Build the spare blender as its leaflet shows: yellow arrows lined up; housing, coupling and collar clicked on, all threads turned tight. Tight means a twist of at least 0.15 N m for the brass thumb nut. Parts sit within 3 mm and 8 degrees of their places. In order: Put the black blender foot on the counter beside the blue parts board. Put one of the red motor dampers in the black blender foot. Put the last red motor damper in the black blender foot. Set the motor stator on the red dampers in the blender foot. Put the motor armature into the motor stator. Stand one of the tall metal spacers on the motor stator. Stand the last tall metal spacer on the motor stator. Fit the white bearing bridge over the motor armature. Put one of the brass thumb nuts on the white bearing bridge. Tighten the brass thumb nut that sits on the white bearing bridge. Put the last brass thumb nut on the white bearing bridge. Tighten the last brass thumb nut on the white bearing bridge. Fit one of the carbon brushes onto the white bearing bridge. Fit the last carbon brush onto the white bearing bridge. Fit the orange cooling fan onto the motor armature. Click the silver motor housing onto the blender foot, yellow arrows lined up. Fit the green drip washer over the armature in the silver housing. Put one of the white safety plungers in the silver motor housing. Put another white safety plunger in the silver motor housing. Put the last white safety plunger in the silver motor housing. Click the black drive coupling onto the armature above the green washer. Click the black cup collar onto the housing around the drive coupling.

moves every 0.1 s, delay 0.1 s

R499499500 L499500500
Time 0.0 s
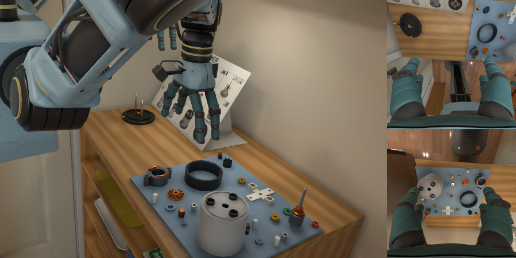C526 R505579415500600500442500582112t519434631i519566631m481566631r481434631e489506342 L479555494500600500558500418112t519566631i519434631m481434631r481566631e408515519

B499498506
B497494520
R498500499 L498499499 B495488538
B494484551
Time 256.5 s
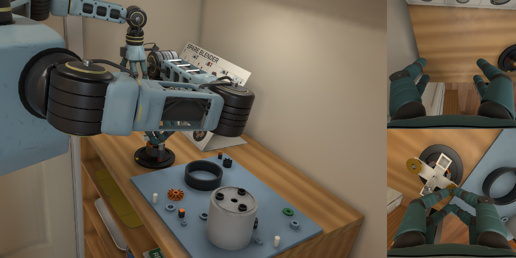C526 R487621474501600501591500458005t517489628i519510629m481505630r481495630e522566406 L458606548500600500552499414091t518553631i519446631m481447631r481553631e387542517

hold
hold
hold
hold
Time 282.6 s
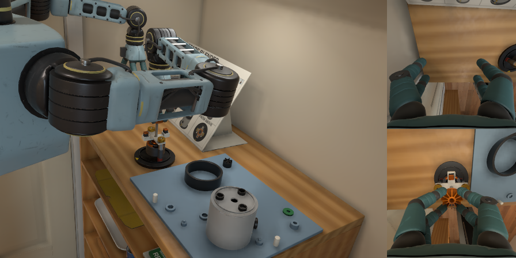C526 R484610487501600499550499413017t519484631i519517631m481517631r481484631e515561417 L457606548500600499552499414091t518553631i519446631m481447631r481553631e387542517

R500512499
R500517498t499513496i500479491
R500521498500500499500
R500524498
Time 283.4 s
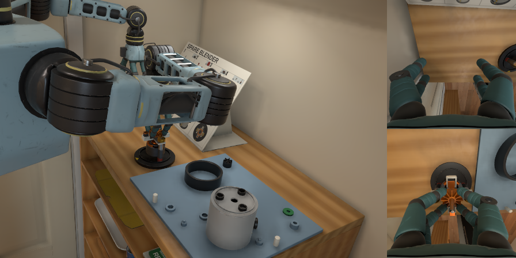C526 R484622487501600499550498413017t518484631i519517631m481517631r481484631e514566417 L458606548500600499552499414091t518553631i519446631m481447631r481553631e387542517

R500503498
hold
hold
hold
R500500499t500507498i500489496m500490497r500510497
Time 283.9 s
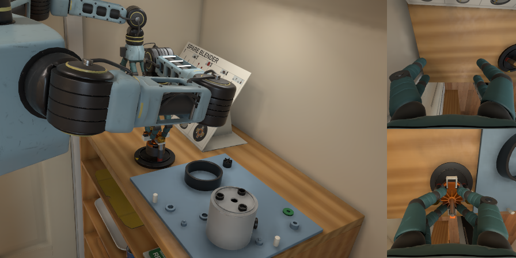C526 R484623487502600499550499413017t518484631i519518631m481517631r481484631e514566417 L457606548500600499552499414091t518553631i519446631m481447631r481553631e387542517

R500498499t500499500i500499500m500499500r500499500
R500495498t500498500i500502500m500502500r500498500
R500490498t500496500i500504500m500504500r500496500
R500479498t500489500i500510500m500511500r500490500
R500469498t500475499i500524499m500525499r500475499
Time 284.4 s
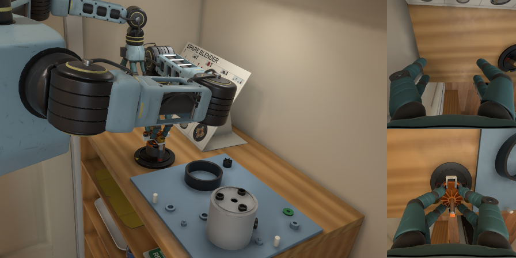C526 R484621486501600499550498413023t518481632i519520631m481520631r481481631e514566417 L458606548500600499551499414091t518553631i519446631m481447631r481553631e387542517

R501464496t500465498i500534499m500535499r500463498
R504466490500499500500t500464499i500537499m500537499r500462499
R511473479500498500500t500476500i500528499m500527499r500472500
R519481466500496500500t500487500
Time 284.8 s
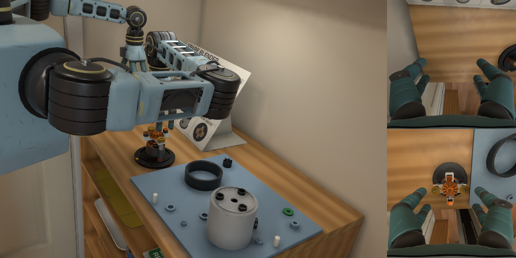C526 R485610485502600500550499413097t518442631i519555632m481556632r481444631e515562416 L457606548500600499552499414091t518553631i519446631m481447631r481553631e387542517

R527489453500494500500m500506500
R532495443499492500500i500502500
R535499437499490501500
R536501435499489501500
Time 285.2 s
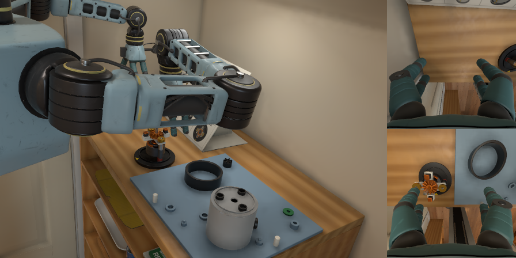C526 R494607471502600500556499417112t518434631i519566631m481566631r481434631e523560404 L458606548500600499552499414091t518553631i519446631m481447631r481553631e387542517

R537502435499487501500
R536502435499487500500
R536502435499486500500
R536502435499487501500
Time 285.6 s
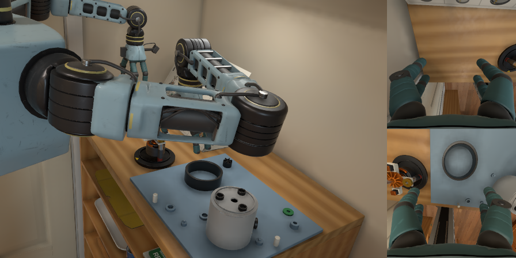C526 R508607449501600501568500427112t518434631i519566631m481566631r481434631e530560375 L458606548500600499552499414091t518553631i519446631m481447631r481553631e387542517

R536502434499487501500
R536503434499487501500
R536502435499488500500
R535503436499489500500
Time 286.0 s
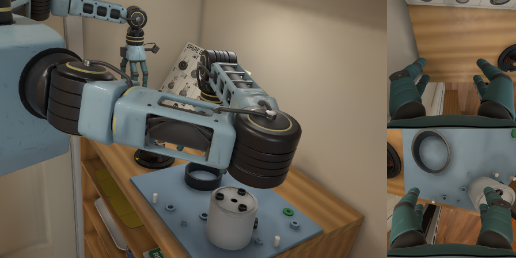C526 R520608431500600501577501436112t518434631i519566631m481566631r481434631e528559357 L458606548500600499552499414091t518553631i519446631m481447631r481553631e387542517

R533503440499490500500
R529504447499492500500
R522506459499494500500
R516508470
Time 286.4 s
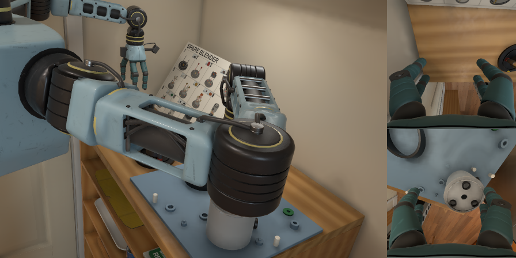C526 R531609413500600501584501445112t518434631i519566631m481566631r481434631e520555338 L458606548500600500552499414091t518553631i519446631m481447631r481553631e388542517

R509507482
hold
hold
hold
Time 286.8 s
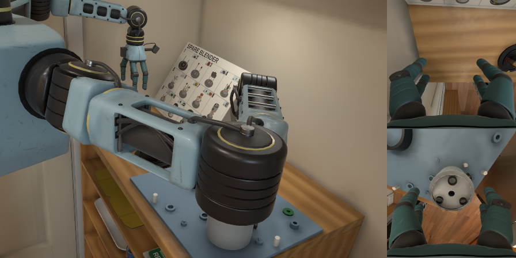C526 R535611407500600500585500447112t518434631i519566631m481566631r481434631e516554332 L458606548500600500552500414091t518553631i519446631m481447631r481553631e388542517

hold
R499508499
R498517499
R498524499
R499525499
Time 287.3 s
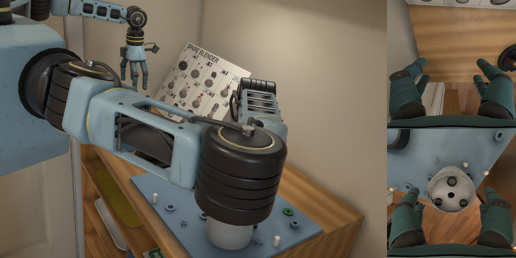C526 R535615406500600500585500447112t518434631i519566631m481566631r481434631e516554332 L458606548500600500551500414091t518553631i519446631m481447631r481553631e388542517

R499520499
R499514499
R498508500
hold
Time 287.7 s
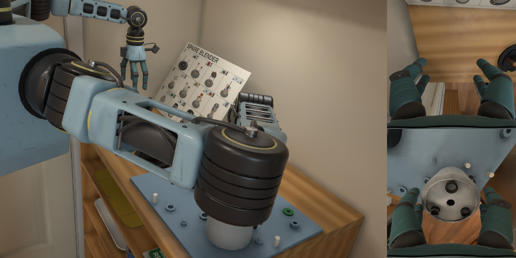C526 R535621406500600500585500447112t518434631i519566631m481566631r481434631e517555333 L458606548500600500552500414091t518553631i519446631m481447631r481553631e388542517

hold
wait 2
R499499499t500505500i500495500m500495500r500505500
hold
Rt500505500i500495500
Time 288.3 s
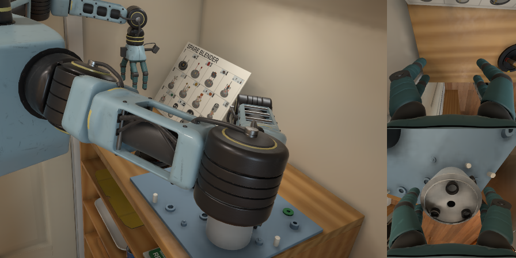C526 R535622406500600500585500447111t518437631i519564631m481564632r481436631e517555333 L458606548500600500552500414091t518553631i519446631m481447631r481553631e388542517

Rt500504500i500495500m500496500r500504500
Rt500505500i500495500m500496500r500504500
Ri500495500m500496500r500504500
Rt500499500i500495500m500496500r500504500
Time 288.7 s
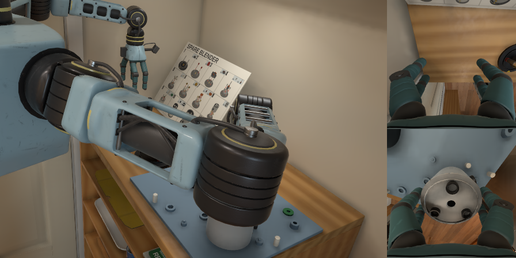C526 R535622406500600500585500447099t518442631i519558631m481558632r481441631e517555332 L458606548500600500552500414091t518553631i519446631m481447631r481553631e388542517

Ri500501500m500501500r500504500
Rt500501500i500499500m500501500r500501500
Rt500515501i500479502m500480502r500520502
Rt500529501i500458499m500459500r500540500
Rt500537499i500444492m500445493r500554493
Rr500553493
hold
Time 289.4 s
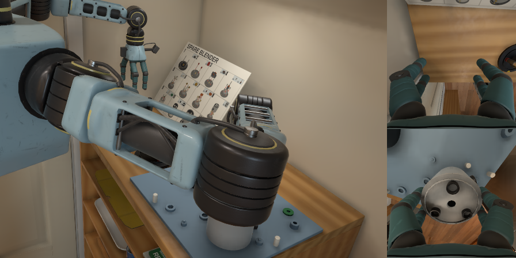C526 R535622406500600500585500447092t519446631i519554632m481555632r481446632e517555332 L458606548500600500552500414091t518553631i519446631m481447631r481553631e388542517

hold
R499490500
R498481501
R495472507500503500500
R490468516500509500500
R482469529500519500500
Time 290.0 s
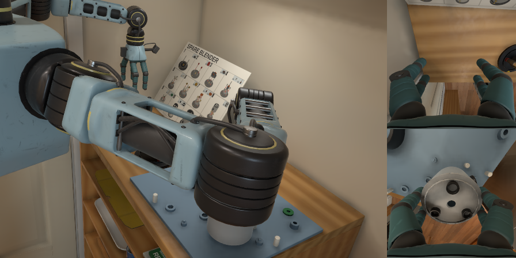C526 R535617407500600500584500446092t519446631i519554632m481555632r481446632e517555332 L458606548500600500552500414091t518553631i519446631m481447631r481553631e388542517

R475472541500528500500
R471476548500536500500e527506543
R469480550500540500500e526504549
R470482549500543500500
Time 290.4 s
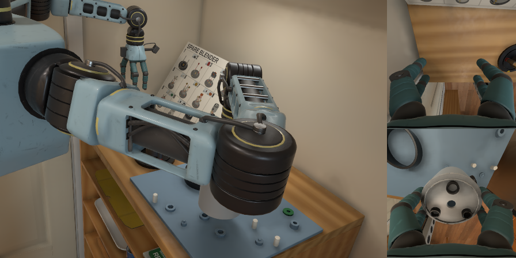C526 R526607420500600500563500422092t519446631i519554632m481555632r481446632e524557345 L458606548500600500552500414091t518553631i519446631m481447631r481553631e388542517

R471484546500544499500
R473485544500545499500
R474486542500545500500
R475486541500545500500
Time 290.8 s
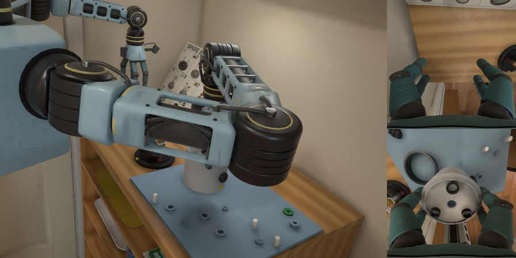C526 R517603435501600500518499402092t519446631i519554632m481555632r481446632e529557362 L458606548500600500551500414091t518553631i519446631m481447631r481553631e387542517

R475486540501545500500
R475486540501544500500
R475486540501544500500
R474486540500545500500e498491549
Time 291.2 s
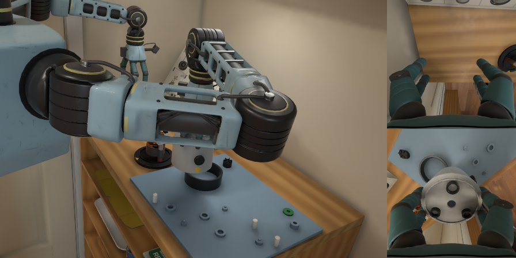C526 R510599447500600500474500403092t519446631i519554632m481555632r481446632e530557374 L458606548500600500552500414091t518553631i519446631m481447631r481553631e387542517

R474486541500545499500e494490550
R474486542500545499500
R473485544501544499500
R471485547501544500500
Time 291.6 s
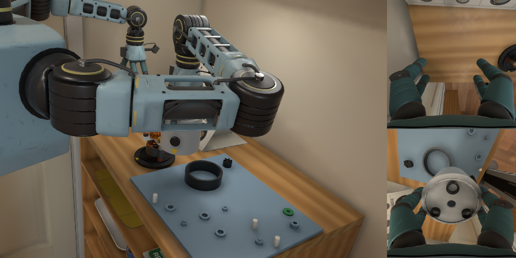C526 R500594462500600499426499433092t519446631i519554632m481555632r481446632e527554394 L458606548500600500552500414091t518553631i519446631m481447631r481553631e387542517

R470485549501544500500
R470486548501540500500
R471488545501534499500
R476493537501526499500
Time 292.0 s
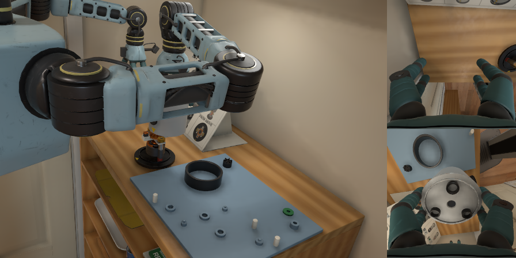C526 R490590477500600499403500474092t519446631i519554632m481555632r481446632e519550411 L458606548500600500552500414091t518553631i519446631m481447631r481553631e387542517

R482497528501518500500i501446492m501447493r501552493
R489499517501510500500i501446492m501447493r501552493
Ri501446492m501447493r501552493
Ri501446492m501447493r501552493
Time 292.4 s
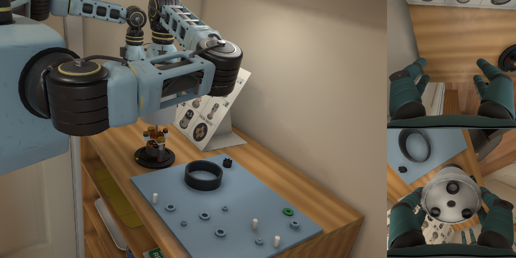C526 R484589486500600499400500493092t519446631i519554632m481555632r481446632e514549418 L457606548500600499552499414091t518553631i519446631m481447631r481553631e387542517

Ri501446492m502447493r502552493
R500499498501500500500i502446492m502447493r502552493
Ri502446492m502447493r502552493
Ri502446492m502447493r502552493
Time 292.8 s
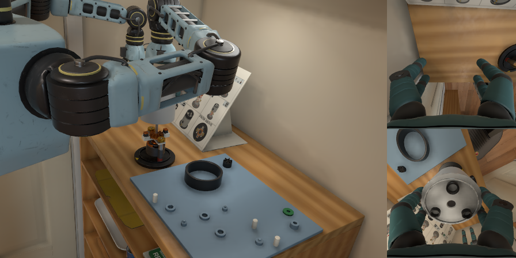C526 R484589487500600499400500495092t519446631i519554632m481555632r481446632e514549418 L458606548500600499552499414091t518553631i519446631m481447631r481553631e387542517

R500501498i502446492m502447493r502552493
R500504499i502446492m502447493r502552493
R500506499i502446492m502447493r502552493
R500508499i502446492m502447493r502552493
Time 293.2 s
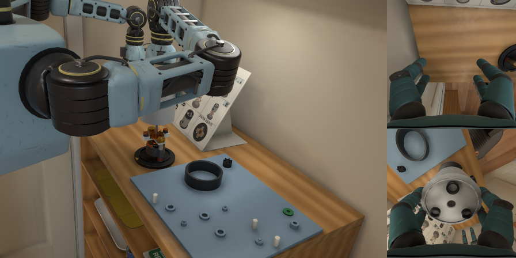C526 R484590487500600500400500495092t519446631i519554632m481555632r481446632e514550418 L458606548500600499552499414091t518553631i519446631m481447631r481553631e387542517

R500509498i502446492m502447493r502552493
R500509498i502446492m502447493r502552493
R500511498i502446492m502447493r502552493
R500516498i502446492m502447493r502552493
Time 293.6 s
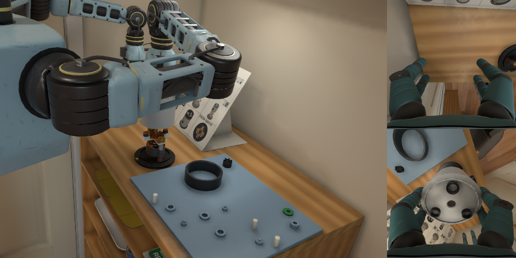C526 R484593487500600500400500495092t519446631i519554632m481555632r481446632e515551418 L458606548500600499552499414091t518553631i519446631m481447631r481553631e387542517

R500519499i502446492m502447493r502552493
R500520499i502446492m502447493r502552493
R500518498i502446492m502447493r502552493
R500514498i502446492m502447493r502552493
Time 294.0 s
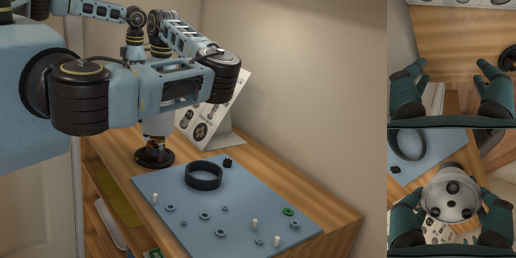C526 R484600487500600500400500495092t519446631i519554632m481555632r481446632e515554417 L458606548500600499552499414091t518553631i519446631m481447631r481553631e387542517

R500513498i502447492m502447493r502552493
R499515499i502447492m502447493r502552493
R499521498i502447492m502447493r502552493
R500526498501500500500i502447492m502447493r502552493
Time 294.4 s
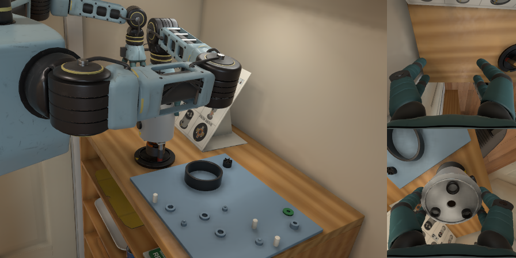C526 R484605487500600500400500495092t519446631i519554632m481555632r481446632e515557417 L458606548500600499552499414091t518553631i519446631m481447631r481553631e387542517

R500528499i502447492m503447493r503552493
R500526499i503447492m503447493r503552493
R500522499t498535499i503447492m503447493r503552493
R500516498i503447492m503447493r503552493
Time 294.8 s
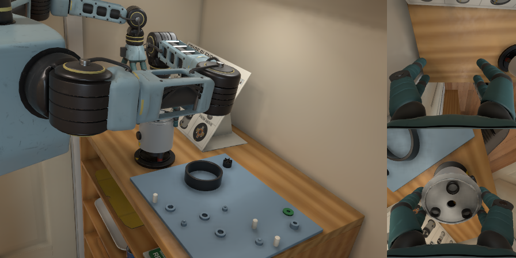C526 R484614487500600500400500494092t519446631i519554632m481555632r481446632e515561416 L458606548500600499552499414091t518553631i519446631m481447631r481553631e387542517

R499512498i503447492m503447493r503552493
R500511498i503447492m503447493r503552493
R500511498i503447492m503447493r503552493
R500510499i503447492m503447493r503552493
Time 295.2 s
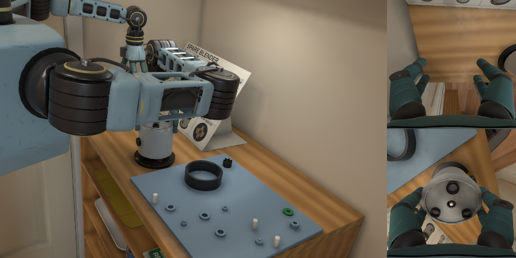C526 R484618487500600501400500494092t519446631i519554632m481555632r481446632e515562416 L458606548500600499552499414091t518553631i519446631m481447631r481553631e387542517

R499509499i503447492m503447493r503552493
R499508499i503447492m503447493r503552493
R499508499i503447492m503447493r503552493
R500509499i503447492m503447493r503552493
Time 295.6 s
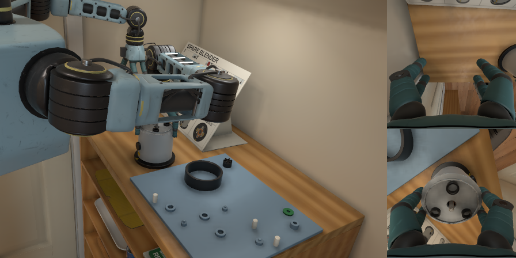C526 R484621487500600500400500495092t519446631i519554632m481555632r481446632e515564416 L458606548500600499552499414091t518553631i519446631m481447631r481553631e387542517

R500510499i503447492m503447493r503552493
R500513500i503447492m503447493r503552493
R500514500t500535499i500446492
hold
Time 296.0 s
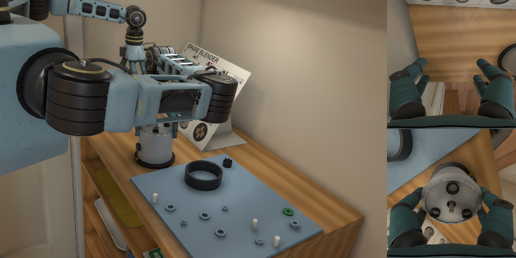C526 R484622486500600501400500495092t519446631i519554631m481555632r481446632e515564416 L457606547500600500551500414091t518553631i519446631m481447631r481553631e388542517

R500511500
R500508500
R500504500
R500500500
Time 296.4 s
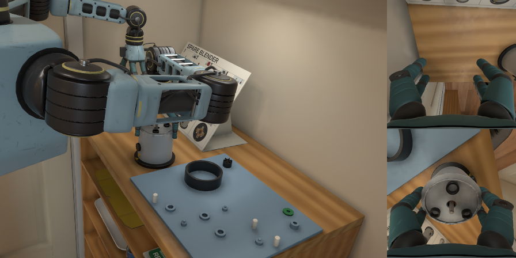C526 R484622486500600501400500494092t520446631i519554631m481555632r481446632e515564416 L457606548500600500552499414091t518553631i519446631m481447631r481553631e388542517

R500498500
R499496500
hold
R499496500
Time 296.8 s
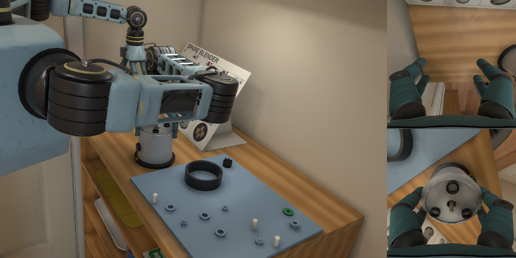C526 R484621487500600500400500494092t520446631i519554632m481555632r481446632e515564416 L458606548500600500552499414091t518553631i519446631m481447631r481553631e388542517

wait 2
R500497500t499518501i500472500m500472501r500527501
Rt500501500i500501500m500501500r500501500
R499494499t500498500i500502500m500502500r500498500
R499489499t500496500i500504500m500504500r500496500
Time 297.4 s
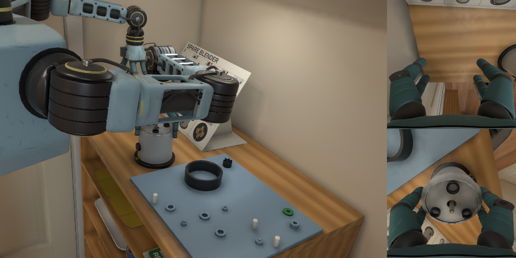C526 R484621487500600500400500494095t520445631i519556631m481557632r481445632e515564416 L458606548500600500552499414091t518553631i519446631m481447631r481553631e387542517

R499477499t500491500i500507500m500507500r500492500
R499470499t499491500i500507500m500508500r500492500
R499475498t499495500i500505500m500504500r500495500
R500485498
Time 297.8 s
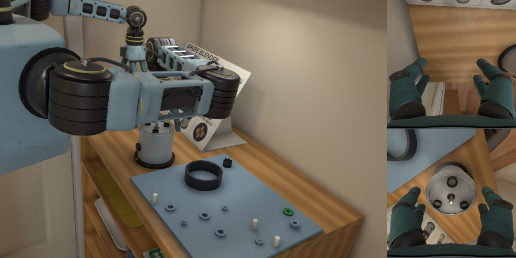C526 R484614487500600501400500495112t520435631i519564631m481564632r481436632e515562416 L457606548500600499552499414091t518553631i519446631m481447631r481553631e387542517

Rt499501500
R500498499
hold
hold
hold
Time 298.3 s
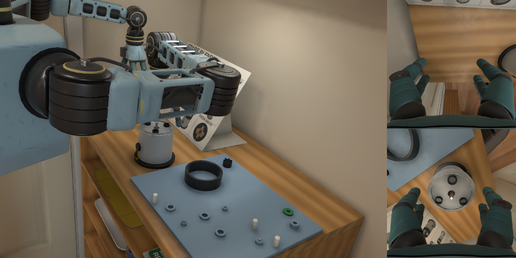C526 R484612487500600501400500495112t518436631i519565631m481564632r481436632e515560416 L458606548500600499552499414091t518553631i519446631m481447631r481553631e387542517

hold
R500500498
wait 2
R505491495t500512500i500488500m500490499r500511499
R512483490500499500500m500489499
R524484483t500511500i500489500m500490500r500510500
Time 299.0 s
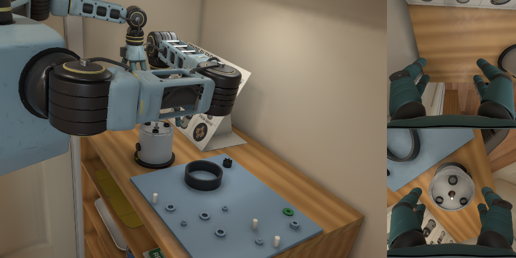C526 R485611486500600501400500494101t518442631i519559632m481559632r481441632e516560416 L457606548500600499552499414091t518553631i519446631m481447631r481553631e387542517

R536492476t500511500i500490500m500489500r500511500
R548502469t500512500i500489500m500489500r500512500
R555509464t500511500i500489500m500489500r500511500
R558514461t500511500i500489500m500489500r500511500
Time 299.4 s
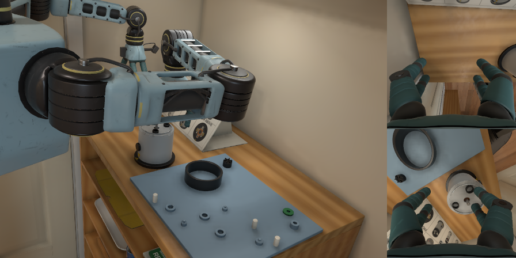C526 R497609479500600501400500494074t518457631i519547632m481547632r481454631e521558408 L457606548500600499552499414091t518553631i519446631m481447631r481553631e387542517

R559517461499499500500t500512500i500489500m500489500r500511500
R560519461t500510500i500489500m500489500r500511500
R560519461t500505500i500490500m500490500r500510500
R560519461t500503500i500495500m500495500r500505500
